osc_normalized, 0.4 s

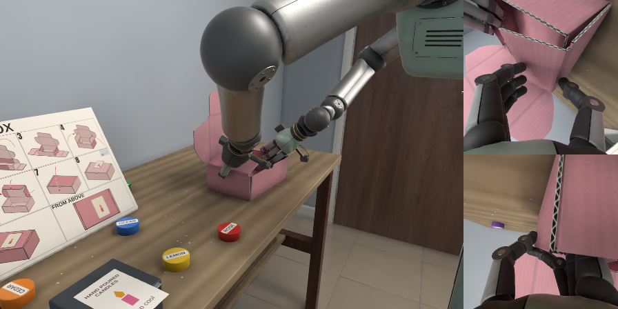R 548 -81 65, 76 6 -65, -24 95 -19, 4, tips 0 -13 144, 23 17 143, 0 9 146, -23 -20 135. L 522 139 105, 60 -56 -57, 6 74 -67, 53, tips 0 39 145, 23 -32 146, 0 -32 146, -23 -31 146. Base. Camera -56 865 423, 59 -75 -30, -78 -63 2

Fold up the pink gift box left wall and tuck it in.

[-0.002, -0.002, 0.001, 0.000, 0.000, 0.000, 1.00, 0.000, 0.000, 0.000, 0.000, 0.000, 0.000, 0.000, 0.000, 0.000, 0.000, 0.000, 0.000, 0.009, -0.019, -0.059, 0.429, -0.111, 0.157, 0.39, 0.000, -0.034, 0.002, 0.000, 0.024, 0.001, 0.000, 0.027, 0.000, 0.000, 0.027, 0.000, 0.000, 0.000, 0.000]
